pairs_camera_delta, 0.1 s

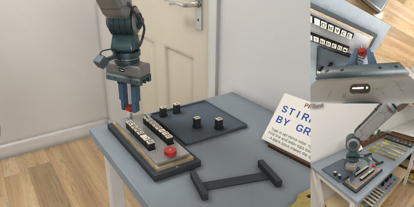R -66 7 941, 4 92 39, -82 -20 53, 26. Base. Camera 440, -5 -92 -39

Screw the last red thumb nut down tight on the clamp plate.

position x=+0 y=+4 z=+1 grip=-26 | base forward=+0 left=+0 turn_left=+0.0
